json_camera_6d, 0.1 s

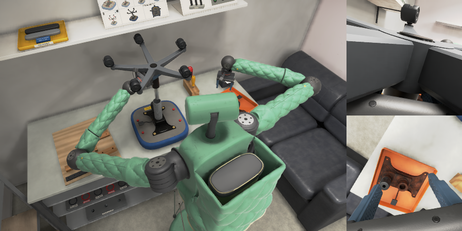R 357 -198 1699, 3 68 74, -95 -21 23, 82. L -104 -277 1533, 76 -53 37, 64 55 -53, 49. Base. Camera 2251, -3 -67 -74
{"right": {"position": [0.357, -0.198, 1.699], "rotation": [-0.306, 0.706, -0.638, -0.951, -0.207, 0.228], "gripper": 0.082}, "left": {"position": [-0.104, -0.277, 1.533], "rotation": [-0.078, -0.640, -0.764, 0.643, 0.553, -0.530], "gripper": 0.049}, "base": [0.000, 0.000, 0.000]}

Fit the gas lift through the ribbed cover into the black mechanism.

{"right": {"position": [0.355, -0.197, 1.698], "rotation": [-0.306, 0.707, -0.638, -0.951, -0.207, 0.227], "gripper": 0.082}, "left": {"position": [-0.104, -0.281, 1.528], "rotation": [-0.076, -0.641, -0.764, 0.643, 0.554, -0.529], "gripper": 0.040}, "base": [0.000, 0.000, 0.000]}
